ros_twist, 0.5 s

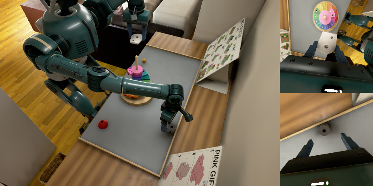R 649 -164 821, 0 -1 -100, -14 -99 1, 92. L 380 59 1074, 0 0 -100, -99 -11 0, 57. Base. Camera 714 -606 1564, -27 57 -78, 90 43 -1

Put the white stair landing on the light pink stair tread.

right_twist: {linear: {x: 0.000, y: 0.000, z: 0.000}, angular: {x: 0.00, y: 0.00, z: 0.00}}
right_gripper: {position: 0.092}
left_twist: {linear: {x: 0.056, y: -0.134, z: -0.025}, angular: {x: 0.00, y: 0.01, z: -0.60}}
left_gripper: {position: 0.047}
cmd_vel: {linear: {x: 0.000, y: 0.000}, angular: {z: 0.000}}
